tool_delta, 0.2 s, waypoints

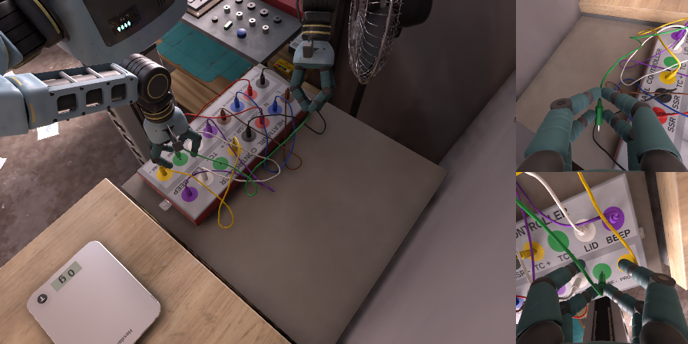R -208 657 424, 3 100 -5, -87 0 -50, 43, tips 19 -30 131, 19 30 131, -19 8 126, -19 -8 126. L 91 604 508, -7 73 -68, -95 15 26, 0, tips 19 5 130, 19 -7 131, -19 -16 131, -19 8 131. Base. Camera 751, -3 87 49, 100 4 0

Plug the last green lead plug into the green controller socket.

R500500505500500500499t500500500i500500500m500484490r500516490 L500500500t500497498i500506497m500506499r500495498 B500500500
